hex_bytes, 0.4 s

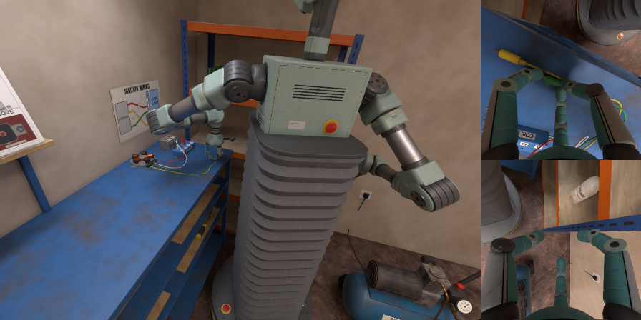R 519 590 906, -30 80 52, 68 -21 71, 59, tips 0 -38 146, 32 19 147, -32 19 147. L -90 560 1012, 0 100 2, 63 1 -77, 21, tips 0 8 145, 35 -20 147, -7 -4 145. Base. Camera 1427, 4 48 87, 100 -9 0

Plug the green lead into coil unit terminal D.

8008008008008008009488008008008008008008008008007F67FC771923A0B7FCD9480085783180080080078D7B3862800800800
